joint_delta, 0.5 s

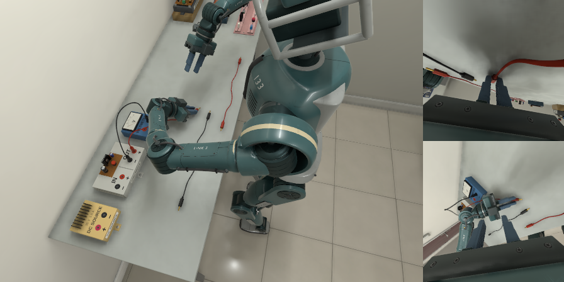R joints 85 72 -84 132 -91 54 -79, 396 -157 212, 31 53 -79, -54 -59 -60, 35. L joints 71 8 -103 65 -48 59 -92, 398 -102 17, -46 -58 -68, 78 -62 0, 12. Torso joints 451. Base. Camera 97 526 909, 17 -48 -86, -97 -26 -5

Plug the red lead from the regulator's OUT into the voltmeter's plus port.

R501499501500500501501500 L502552570577428508548488 B500500500
